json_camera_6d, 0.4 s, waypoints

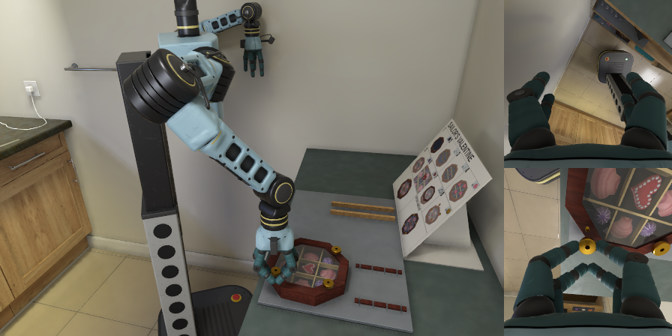R 55 246 819, 5 93 37, 99 -1 -11, 19, tips 18 -18 130, 19 17 130, -19 7 127, -19 -7 127. L 6 -397 1448, 4 89 45, 25 42 -87, 106, tips 19 61 131, 19 -61 131, -19 -61 131, -19 61 131. Base. Camera 662, -4 -90 -44
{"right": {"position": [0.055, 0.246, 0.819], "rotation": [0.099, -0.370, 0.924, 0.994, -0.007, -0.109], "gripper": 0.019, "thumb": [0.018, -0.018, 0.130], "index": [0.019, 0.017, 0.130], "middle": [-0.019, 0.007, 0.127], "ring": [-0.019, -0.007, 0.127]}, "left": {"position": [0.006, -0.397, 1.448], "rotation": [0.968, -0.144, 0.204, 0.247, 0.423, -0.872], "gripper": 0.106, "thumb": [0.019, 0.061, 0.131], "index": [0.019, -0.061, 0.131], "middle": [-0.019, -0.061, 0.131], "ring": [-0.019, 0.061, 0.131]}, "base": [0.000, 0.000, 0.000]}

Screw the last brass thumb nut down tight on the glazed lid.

{"right": {"position": [0.056, 0.244, 0.824], "rotation": [0.098, -0.369, 0.924, 0.995, 0.004, -0.104], "gripper": 0.004, "thumb": [0.018, -0.010, 0.128], "index": [0.019, 0.006, 0.126], "middle": [-0.019, 0.005, 0.127], "ring": [-0.019, -0.006, 0.126]}, "left": {"position": [0.006, -0.397, 1.448], "rotation": [0.968, -0.144, 0.204, 0.247, 0.422, -0.872], "gripper": 0.106, "thumb": [0.019, 0.061, 0.131], "index": [0.019, -0.061, 0.131], "middle": [-0.019, -0.061, 0.131], "ring": [-0.019, 0.061, 0.131]}, "base": [0.000, 0.000, 0.000]}
